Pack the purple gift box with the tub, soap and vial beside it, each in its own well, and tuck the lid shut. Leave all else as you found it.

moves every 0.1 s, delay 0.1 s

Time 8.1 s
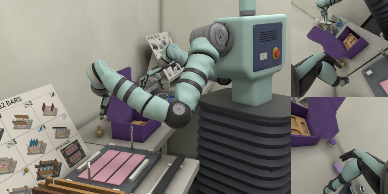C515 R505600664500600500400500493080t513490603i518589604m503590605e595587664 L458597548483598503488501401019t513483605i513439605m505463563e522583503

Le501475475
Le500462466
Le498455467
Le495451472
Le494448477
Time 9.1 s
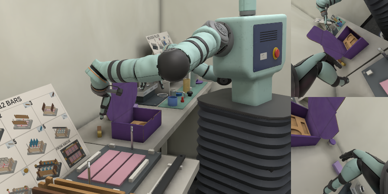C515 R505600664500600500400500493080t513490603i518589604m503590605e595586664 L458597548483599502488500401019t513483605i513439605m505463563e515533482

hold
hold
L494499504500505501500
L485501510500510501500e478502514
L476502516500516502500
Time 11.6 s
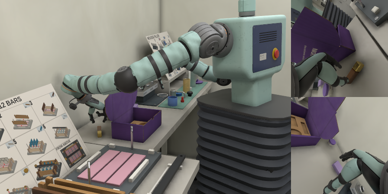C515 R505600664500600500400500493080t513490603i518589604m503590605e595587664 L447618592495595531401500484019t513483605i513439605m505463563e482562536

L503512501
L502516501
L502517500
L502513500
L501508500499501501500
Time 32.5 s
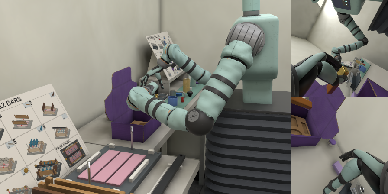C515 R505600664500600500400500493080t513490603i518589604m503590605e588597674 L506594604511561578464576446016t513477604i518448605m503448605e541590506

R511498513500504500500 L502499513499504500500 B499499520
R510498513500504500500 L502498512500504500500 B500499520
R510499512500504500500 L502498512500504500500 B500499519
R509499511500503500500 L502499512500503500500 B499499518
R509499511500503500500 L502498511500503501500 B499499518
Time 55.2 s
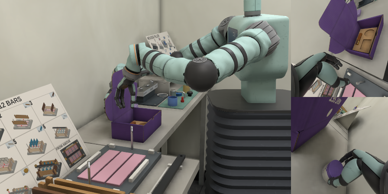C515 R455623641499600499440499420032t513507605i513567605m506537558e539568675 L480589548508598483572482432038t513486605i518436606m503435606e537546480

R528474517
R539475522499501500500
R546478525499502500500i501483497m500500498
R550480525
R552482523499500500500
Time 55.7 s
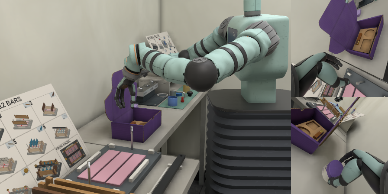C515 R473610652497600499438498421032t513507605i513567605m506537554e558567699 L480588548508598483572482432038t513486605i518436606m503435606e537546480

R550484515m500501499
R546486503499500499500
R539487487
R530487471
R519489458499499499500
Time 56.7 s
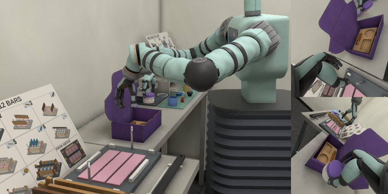C515 R499600623498600498440497420032t513507605i513567605m506538553e557570697 L480589548508598483572482432038t513486605i518436606m503435606e536546480

R493521464500499500500
R497531477
R499531488
R501525496
R501516501
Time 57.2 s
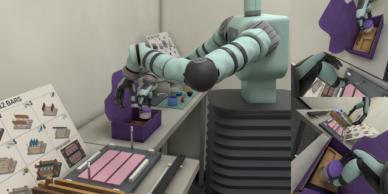C515 R496616608499600498441498420032t513507605i513567605m506538553e555579685 L480589548508598483572482432038t513486605i518436606m503435606e537546480

R501506501
hold
hold
R499501499505500498500
R498504498509500496500
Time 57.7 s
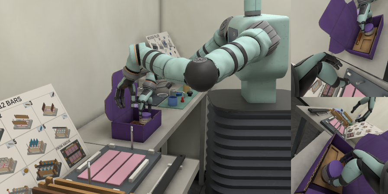C515 R495618609499600499441499420032t513507605i513567605m506538553e554579684 L480589548508598483572482432038t513486605i518436606m503435606e537546480

R499504498506500497500
R500504499
R500502499
R501500498
R501500500498500502500
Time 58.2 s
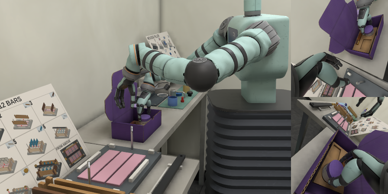C515 R495621608503600507441507420032t513507605i513567605m506538553e552579681 L480589548508598483572482432038t513486605i518436606m503435606e537546480

R501501503496500502500
R502503504494500502500
R503503504494500503500
hold
R501499501
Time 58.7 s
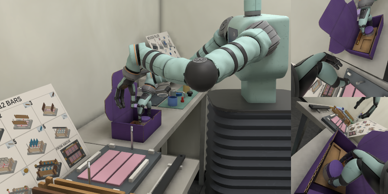C515 R495623609499600499441498420032t513507605i513567605m506538553e556581684 L480589548508598483572482432038t513486605i518436606m503435606e537546480

hold
hold
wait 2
Rt500509499i501491499
Rt501500500i500499500
Rt500499500i500501500
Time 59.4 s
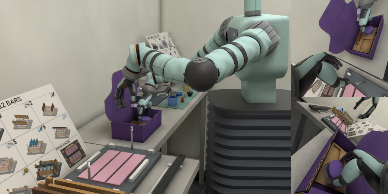C515 R495623609499600498441498420034t513506604i513568605m506538553e556581684 L480589548508598483572482432038t513486605i518436606m503435606e537546480

Rt500499500i500502500
Rt500498500i500502500
Rt500498500i500503500
Rt500496500i500506500m500499503
Rt500498500m500499506
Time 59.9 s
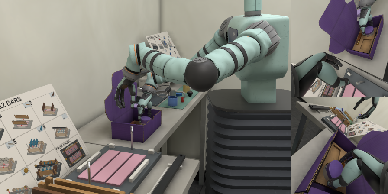C515 R495623609499600498441498420039t513503604i513572605m506538554e556581684 L480589548508598483572482432038t513486605i518436606m503435606e537546480

R501499500t499500500m500498506
Rt500501500m500500505
R501493500m500500504
R501481501500501500500
R501467504500504500500
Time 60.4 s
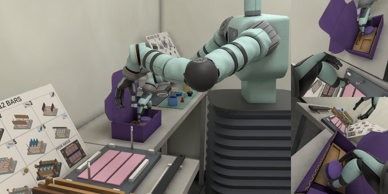C515 R495617609499600499439498420040t513503604i513575605m506536562e556580685 L480589548508598483572482432038t513486605i518436606m503435606e537546480

R502454509500508500500
R504449517500512499500e495481516
R506448528500515500500e500478523
R507451537499516500500e505474530
R508457545499518500500e511472533
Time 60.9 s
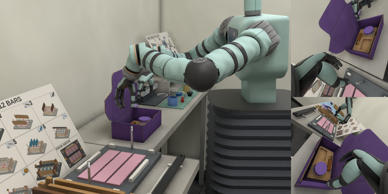C515 R497590623498600498421497439040t513503604i513575605m506536562e555568696 L480589547508598483572482432038t513486605i518436606m503435606e537546480

R505464550500519500500e517472532
R501472553500520500500e520473529
R494485552500521500500e521480523
R487502550501521499500e519492515
R483519547501520499500
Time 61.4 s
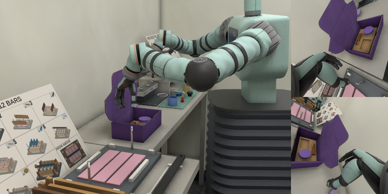C515 R495582649497600499405497470040t513503604i513575605m506536562e566557711 L480588548508598483572483432038t513486605i518436606m503435606e537546480

R480533543501520500500
R480541539501519500500
R481547535501518500500
R483548532501517500500
R485545528501515500500
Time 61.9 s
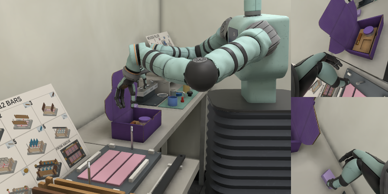C515 R484605670499600499400499505040t513503604i513575605m506536562e572567708 L480588548508598483572482432038t513486605i518436606m503435606e537546480

R488538522501512501500
R491527516501509501500
R495515509501506501500
R499506503
hold
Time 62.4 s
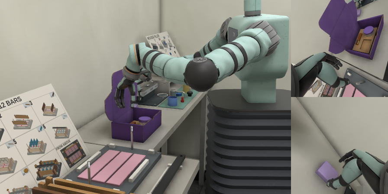C515 R479618678498600501402498519040t513503604i513575605m506536562e571573704 L480588548508598483572482432038t513486605i518436606m503435606e537546480

R501499500500500500500
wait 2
R501498499
R501499499
R501505499
R501511499
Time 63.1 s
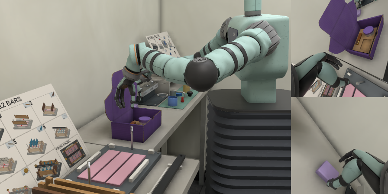C515 R479620678498600500402498519040t513503604i513575605m506536562e571573704 L480588548508598483572482432038t513486605i518436606m503435606e537546480

R501515500500501500500
R501518500
R501514500
R501508500
hold
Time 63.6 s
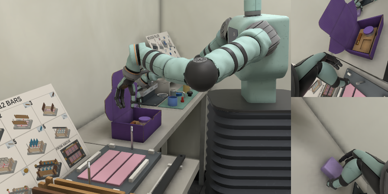C515 R479628678498600500402498520040t513503604i513575605m506536562e572576701 L480589548508598483572482432038t513486605i518436606m503435606e537546480

hold
hold
Rt500505500i500494500
hold
Ri500494500
Rt500504500i500495500
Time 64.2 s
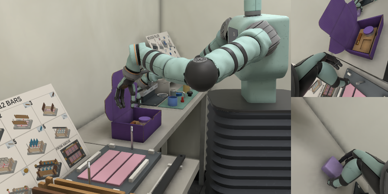C515 R479628678498600500402498520032t513507604i513569605m506536562e572576701 L480588548508598483572482432038t513486605i518436606m503435606e537546480

Ri500495500
Rt500504500i500495500
Rt500504500i500495500
Rt500504500i500495500
Rt500502500i500498500
Rt500509499i501492499m500500499
Rt501515498i502486497m500500497
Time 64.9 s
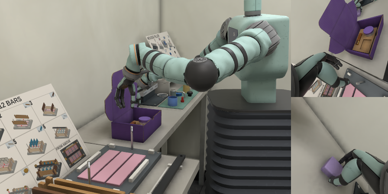C515 R479628678498600500402498520026t513511604i513564605m506536562e572576701 L480588548508598483572482432038t513486605i518436606m503435606e537546480

Rt501517498i502484497
Rt501518497i502483496m500500497
Rm500500497
R502493498
R504483496m500500497
R511475488500501500500
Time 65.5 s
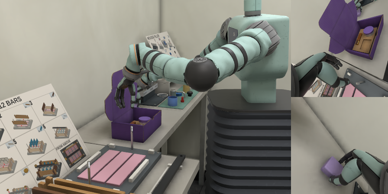C515 R480625677498600500402498520025t513512604i514563605m506536557e572576702 L480589548508598483572482432038t513486605i518436606m503435606e537546480

R520470477500502500500
R528469467500504501500m500500498
R533472460500504500500
R533475455500504500500
R531478451500504500500t502517497m500501499
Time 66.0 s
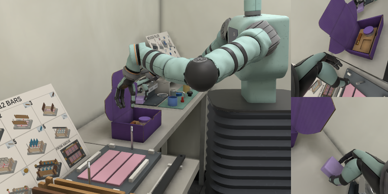C515 R493611661497600500403497526025t513512604i514563605m506537554e575580700 L480588548508598483572482432038t513486605i518436606m503435606e537546480

R525481448500504499500
R516484444500504499500
R505487441500503499500e473522445
R496490440500503499500e471515441
R489495441e472508442
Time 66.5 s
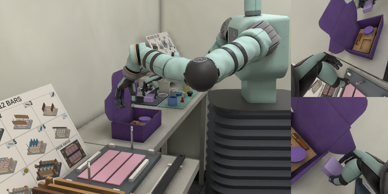C515 R500603627498600500406498533025t513512604i514563605m506537553e564592674 L480589548508598483572482432038t513486605i518436606m503435606e536546480

R486501442500501500500e474500449
R485509444500501501500e476494457
R484517447500501501500e478489464
R485524454499501500500e480487471
R488529462499501501500e483487478
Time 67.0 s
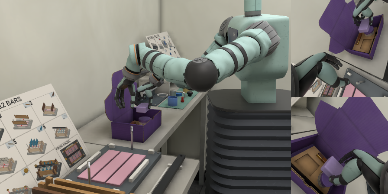C515 R492609599498600502406498535025t513512604i514563605m506537553e551588650 L480588547508598483572482432038t513486605i518436606m503435606e537546480

R492528473
R496523486
R499515496498500500500
R500506501
hold
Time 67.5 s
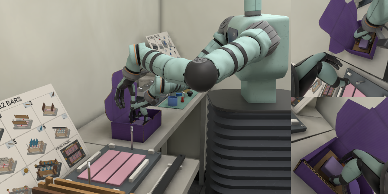C515 R489621588498600501407498536025t513512604i514563605m506537553e548586645 L480589547508598483572482432038t513486605i518436606m503435606e537546480

hold
hold
hold
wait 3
R500499503496500496500
R499501504492500493500
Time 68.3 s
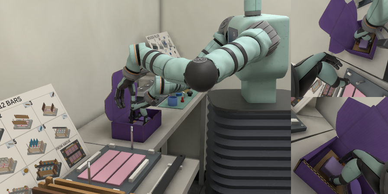C515 R489622589499600500407499536025t513512604i514563605m506537553e548586646 L480589547508598483572483432038t513486605i518436606m503435606e537546480

R500502503494500495500
R500503502
R500503503
R500501504
R501501502502500502500
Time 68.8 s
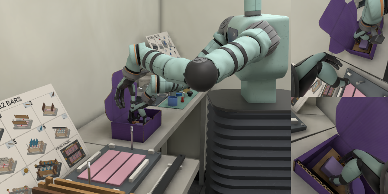C515 R488624590505600493407507536025t513512604i514563605m506537553e548586648 L480589547508598483572483432038t513486605i518436606m503435606e537546480

R502503500505500504500
R503503499506500505500
R503503498505500504500
R502501499503500502500
hold
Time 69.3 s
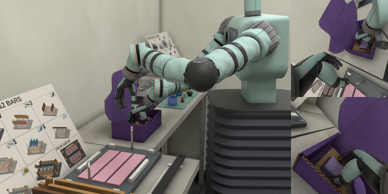C515 R488626589499600501407499537025t514512604i514563605m506537553e549586645 L480589547508598483572483432038t513486605i518436606m503435606e537546480

hold
Rt501509499i500491499
Rt499500500i500499500
Rt500499500i500501500
Rt500498500i501501500
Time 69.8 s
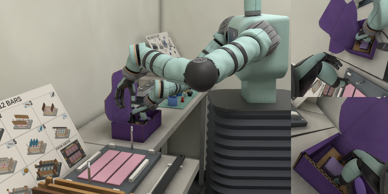C515 R488626590499600502407498536028t513511605i513565605m506537553e549586645 L480589547508598483572483432038t513486605i518436606m503435606e537546480

Rt500498500i500502500
R501499501t500498500i500502500
Rt500497500i500503500
Rt500499500i500503500m500499503
Rm500500505
Ri499502500m500500505
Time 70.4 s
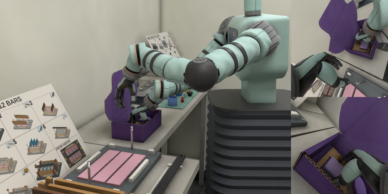C515 R488626590499600502407498536032t513508605i514569605m506537557e549586645 L480589547508598483572483432038t513486605i518436606m503435606e537546480

R501492502i499501500m500500505
R502482504500498500500t499501500m500500504e496497506
R504477513498495498500m500500503
R507477526497490496500m500500502
R513475536496487493500
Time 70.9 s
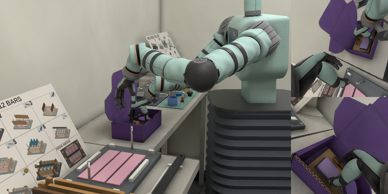C515 R490618595502600499404502528032t513509605i513570605m506537561e549586654 L480589547508598483572483432038t513486605i518436606m503435606e536546480

R520471544496487490500e509499544
R525469542497491488500e509498535
R529467533499497489500e507499519
R527470522500502491500e498493515
R521477512501503493500e488483517
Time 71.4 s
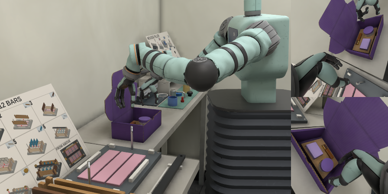C515 R505601614520598495404521517031t512509605i513570605m506537562e553585671 L480588548508598483572483432038t513486605i518436606m503435606e537546480

R512486507501503495500e487483513
R505494503
R502498501
hold
hold
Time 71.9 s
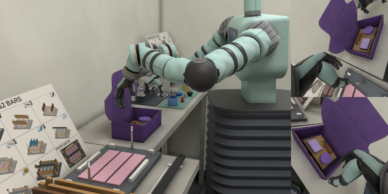C515 R507598616523597495405524519031t512509605i513570605m506537562e550581675 L480589548508598483572482432038t513486605i518436606m503435606e537546480

hold
Li500499500
Lt508494500i501490500m500496501
Lt530481496i504470495m500478502
Lt543462484i508453482m501453493
Lt535448470i509458479m502443479
Lt516455471i507471479m502456476
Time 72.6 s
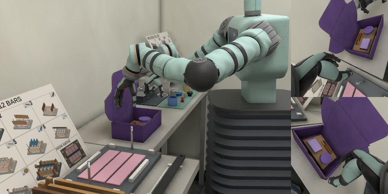C515 R507598616523597495405524519031t512509605i513570605m506537562e550581675 L480589547508598483572482432050t549463598i523399597m503402606e537546480

Lt502472480i504485485m501477480
Lt500490492
Lt499496498m500497496
Lt499499499
Rt508506501i501510499m499500506
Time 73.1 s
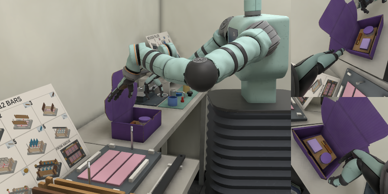C515 R507598616523597495405524519031t512509605i513570605m506537562e550581675 L480589547508598483572482432041t559427573i529378579m505368582e537546480

Rt533522496i505529494m498510529
Rt545543483i510541485m498547543
Rt536555470i513540476m499584523
Rt516547471i510526479m501584493
Ri507513486m502551479
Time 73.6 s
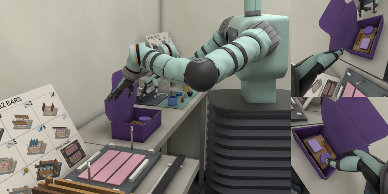C515 R507598616523597495405524519039t561554586i523614589m503596606e550581674 L480589547508598483572482432041t557427572i529378579m505368582e537546480

Rt497511492i504506492m501521481
Rt497504498
Rt498502499
R502498501i500499501m500495506 Li500501501m500503505
R503494503501499500500i499495505m500489512 L499497501i499506506m500508510
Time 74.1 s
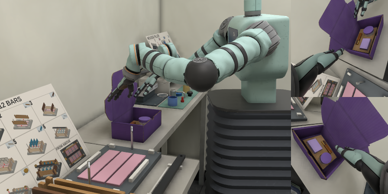C515 R507598616523597495405524519040t558573573i528621581m505631582e550581675 L480589547508598483572482432041t557427573i529378579m505368582e537546480

R504490506502498501500i499493507m500487513e492486511 L497495502499500501500i499508509m500511512
R506487510503498501500i499494505m500486512e489476519 L494494502498500502500m500510509
R507483513503497500500i500495504m500494505e487469523 L492493503498501502500i499505504m500509507
R509478515503496500500i500496502m500494504e486462525 L491492504499501502500i499505503m500504503
R510475518505496501500i500496502e488456526 L490490504498501503500i499505503m500507505
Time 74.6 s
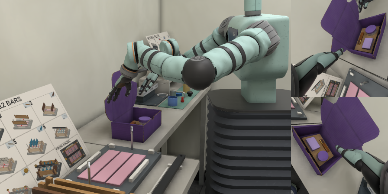C515 R510592621522598501404522516026t557574573i527609593m505615598e544567685 L477586548506598481571482432028t557427573i527389591m505382596e534545482

R508475519505496501500i501506494e492457524 L488489505497501503500i500501500m500501501
R505478519504495500500t499501499i500501498m500489506e498466520 L487490508498501503500t500499500i501496496m500506504
R500482519504495500500t498502499i499493503m500479509 L488491511498502503500t499498500i500503501m500515508
R494485519505495501500t497502499i498485507m500471510 L488490513497503504500t496497499i499511505m500525511
R487489520505494501500t497502499i498487505m500471506 L489492514497503504500t497498499i498513506m500528509
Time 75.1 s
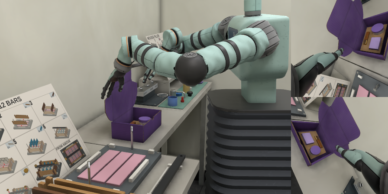C515 R511581631519597511402518509012t556575572i526602598m505598606e543551696 L469582553500597476570483431018t557426573i526396597m505394604e528543489

R482492520505494501500t502498501i501505495m500519492 L491493515497503503500t499499500i499510503m500526505
R478495517505493501500 L493493513498503503500t503502501i501489493m500480491
R476496513505492501500e502515495 L494494511499502503500i502487492
R479496509505493501500i500504498m500509495e500514492 L496495509499502502500
R483497507504495502500 L497495507499501502500
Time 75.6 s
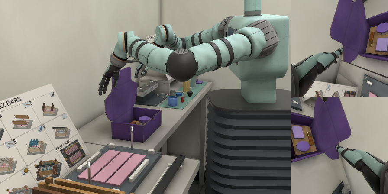C515 R498578642516596524402517496022t557574573i527604595m505612601e545555696 L464578560493596472567484428020t557426573i526396596m505390601e524542496

R487498505503496502500 L498496505499501501500i500499499
R492499503502497501500 L499497504499501501500
R497498501
hold
hold
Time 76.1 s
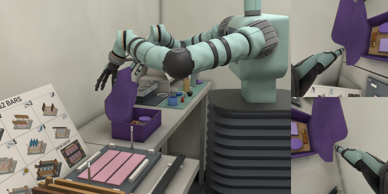C515 R494578643513595527402516492022t558574573i526605595m505612600e545557694 L462578562492595471567484427021t557426573i526395595m505388600e523542498

hold
hold
R501498499
R501498498 L501498499
hold
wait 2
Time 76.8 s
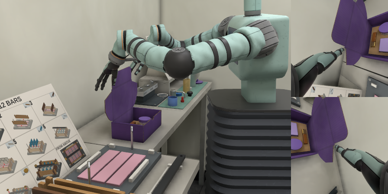C515 R494578643513595527402516492022t558574573i526605595m505612600e545557694 L462578562492595471567484427022t558426573i526395595m505388600e523542498

R501504500i499491504m500491504 L501505501i499508504m500511506
R500510500 L501511502
R499512499500499500500i499491504m500490504 L501512502i499508504m500511505
R499512498i499490504m500489504 L501512501i499508503m500510503
R500512499i499489504m500489504e505515495 L500512501i499508503m500510503
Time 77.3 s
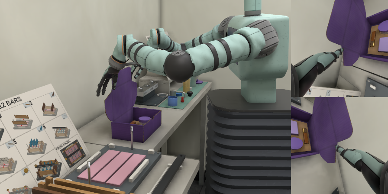C515 R493583643513595527402516492011t558574573i525594600m505600605e547562693 L462583563492595471567484427010t558426573i525405600m505401606e524545499

R500512499i499490503m500488503 L501511502i499508502m500511503
R501511498500501500500i498491502m500489502 L502510502500498500500i499509502m500511502
R501509498499503500500i498491501m500489502 L503509502500496500500i499509502m500510501
R502505497499505499500i499491501m500488501 L504505501500495499500i499510501m500510501
R503501496499506499500i499491500m500489501 L504502501500494498500i499509501m500511500
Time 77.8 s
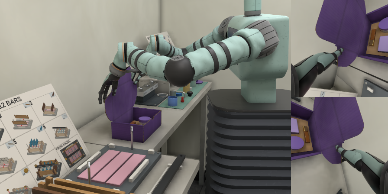C515 R493589642515595525402517496000t558574573i523579603m504583609e548566691 L463589563494595471570483431000t558426573i523418603m505417609e524548500

R502500496499506499500i499490500m500489500 L504500501500494498500i499509500m500511500
R502501496499506498500i500499500m500489499 L504500501499494499500i498510500m500511499
R503501496499507498500i500502500m500490499 L505501501499494499500i500499500m500511499
R503500497499507499500m500490498 L505501501500493498500i500498500m500510498
R503500496499506499500m500490498 L505501501500493498500m500510498
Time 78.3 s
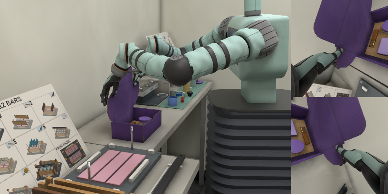C515 R494590640521596521402519508000t558573573i522576603m504567608e546565689 L465590564501595470578480440000t558426573i522424603m504434608e523547502

R503501496499506499500i500498500m500499500 L505501502500494498500m500510497
R503501496499507498500t498502499i499491500m500496500 L505501502500493498500m500510497
R503501496499508498500t497503499i498484499m500490498 L505500502500492498500i500501500m500505499
R504500494496511497500t496503499i498481498m500483496 L506500502500489495500i499506500m500505499
R505500493494514495500t496503499i498485498m500487497e490484500 L508500503501486492500i498512500m500510497
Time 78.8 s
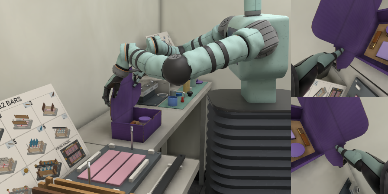C515 R495592637527595514405524522000t557573573i521565603m504555606e543562688 L467592565511595471585476453000t559427573i522425603m504443606e522547504

R505499493493517493500i498483496m500485493 L510500504501484491500t498499499i498520498m500516494
R505498491491518493500t497503498i498485496m500488493 L511499505502482489500i498519498m500515494
R504499490489519494500t496503498i499487496m500490493 L510498505504481488500t498498499i498518496m500511495
R504499489487520495500i499491496m500497498 L511498506506481488500t496496498i498515496
R505499489486520496500t496503499i499492495m500503502 L512499506508480488500t495496498i499512495m500502499
